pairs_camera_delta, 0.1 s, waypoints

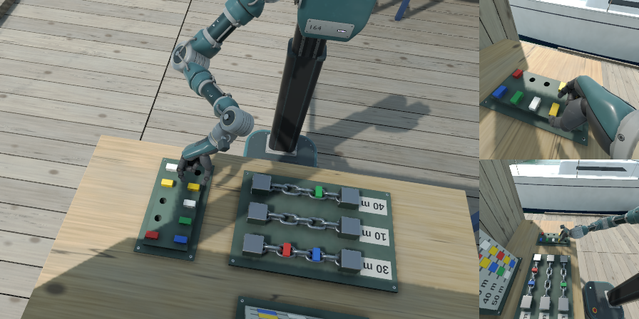R -135 59 1036, -12 87 48, -99 -16 4, 29, tips 15 17 124, 15 77 125, 6 44 74, -10 40 66, -21 39 60. Base. Camera 986, 5 -52 -85

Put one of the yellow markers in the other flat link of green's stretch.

position x=-1 y=+9 z=+10 rotation rx=-0.3 ry=-0.2 rz=-0.3 grip=+1 thumb thumb_x=+0 thumb_y=+0 thumb_z=+0 index index_x=+0 index_y=+0 index_z=+0 middle middle_x=+0 middle_y=+0 middle_z=-1 ring ring_x=+0 ring_y=+0 ring_z=+0 little little_x=+0 little_y=+0 little_z=+0 | base forward=+0 left=+0 turn_left=+0.0
